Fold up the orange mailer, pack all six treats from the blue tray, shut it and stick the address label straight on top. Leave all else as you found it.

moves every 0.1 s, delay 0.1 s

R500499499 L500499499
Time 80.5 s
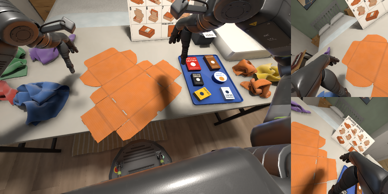C562 R531564335500600500478500598096t515488623i521606624m504606625r487607622l472604602e609546300 L426579336500600500522500402096t515512623i521394624m504394625r487393622l472396602e380565263

Lm500502500
Li498500500m500519499r500511501l500502501
Li496500500m500544485r500542494l502524507
Li495500500m501555462r502563467l506554496
Lm502541456r503551448l507561468
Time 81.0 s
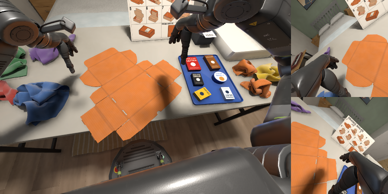C562 R531564335500600500478500598096t515488623i521606624m504606625r487607622l472604602e609546300 L426579336500600500522500402086t515512623i518395624m504428617r487423620l473411608e380565263

Li498500500m502517469r502523457l505538455
Lm501504488l501510466
Lm500501494l500499484
Lm500500496r500500498
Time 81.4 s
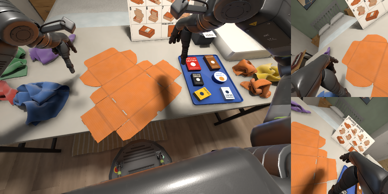C562 R531564335500600500478500598096t515488623i521606624m504606625r487607622l472604602e609546300 L426579336500600500522500402072t515512623i516395624m506456579r490461571l479462566e380565263

Rm500498500 Lr500499496l501500496
Ri498500500m500481499r500489501l500498501 Lr500500498
Ri496500500m500456485r500458494l502476507 Lm500500499r500500498
Ri495500500m502445462r502437467l506446496 Lr500500499
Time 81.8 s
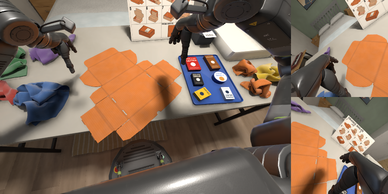C562 R531564335500600500478500598096t515488623i520606624m504594625r487599622l472602603e609546300 L426579336500600500522500402072t515512623i515394624m506456575r490460568l479461559e380565263

Rm502459456r503450448l507439468
Ri498500500m502483469r502477457l505462455
Rl501489465
Rm500499494l500500486
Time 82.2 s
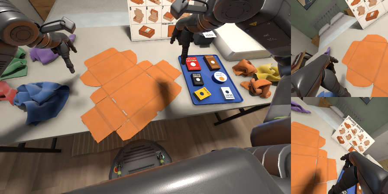C562 R531564335500600500478500598071t515488623i516605624m506544579r490540572l479538570e609546300 L426579336500600500522500402072t515512623i515394624m506456574r490460567l479461559e380565263

Rm500500496r500500498l500502495
Rr500500498l500501497
R498500498499500501500r500500498
R496501496497501503500r500500498l501500499
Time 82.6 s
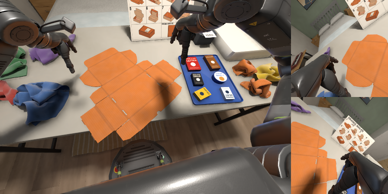C562 R531564335500600499478500598072t515488623i515605624m506544575r490539569l478539561e609546300 L426579336500600500522500402072t515512623i515394624m506456574r490460567l479461559e380565263

R493503494495501506500l501500499
R490505492493502508500
R488506490490503510500r500501499e501501499
R485506488487503512500e500500499
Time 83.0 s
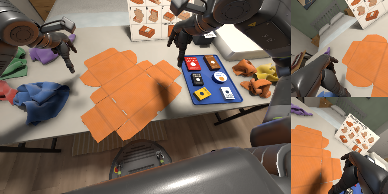C562 R527566332491599491480507598072t515488623i515605624m506544575r490539567l479539560e609547300 L426579336500600500522500402072t515512623i515394624m506456574r490460567l479461559e380565263

R483505486485504513500r500501499e501502499
R480505483482506515500e500504500
R478503481479508517500e501504499
R476501480476510519500e501505499
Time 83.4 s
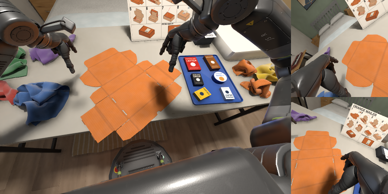C562 R519569326471591471484525595072t515488623i515606624m506544575r490540567l479539560e609548300 L426579336500600500522500402072t515512623i515394624m506456574r490460567l479461559e380565263

R475496479472511520500e501505499
R475492479469513520500e501507499
R475487481466515520500e502506498
R475482483462517521500e501507498
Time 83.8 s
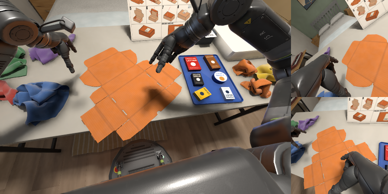C562 R507566317442561447487558581072t515488623i515606624m506544575r490540566l479539560e609550299 L426579336500600500522500402072t515512623i515394624m506456574r490460567l479461559e380565263

R476477488457519520500e502508498
R479473495454521519500e501508498
R481469502450522518500e503508497
R485468511447522518500e502508497
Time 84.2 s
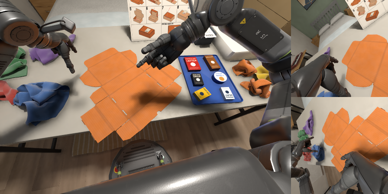C562 R497554313416506447483592537072t515488623i515606624m506544575r490540566l479539560e610553298 L426579336500600500522500402072t515512623i515394624m506456574r490460567l479461559e380565263

R489468521444522517500e502508497
R494471530440522516500e502509497
R499474539437522515500e502509497
R503478548436521516500e501509498
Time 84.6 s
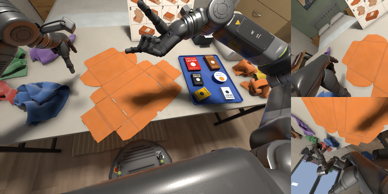C562 R492541323409461485465591476072t515488623i515606624m506544575r490540566l479539560e611556297 L426579336500600500522500402072t515512623i515394624m506456574r490460567l479461559e380565263

R506482557435520518500e498508500
R508488563436520520500e496508502
R512497566435520521500e495508503
R516510567434519521500e494508504
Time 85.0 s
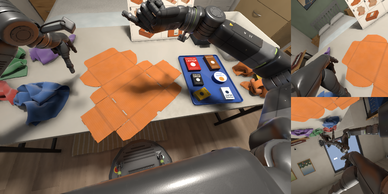C562 R495534348425457551435531431072t515488623i515606624m506544575r490540566l479539560e610558297 L426579336500600500522500402072t515512623i515394624m506456574r490460567l479461559e380565263

R519523564433518521500
R520534558433517522500
R520544548434517522500
R519553539434517522500
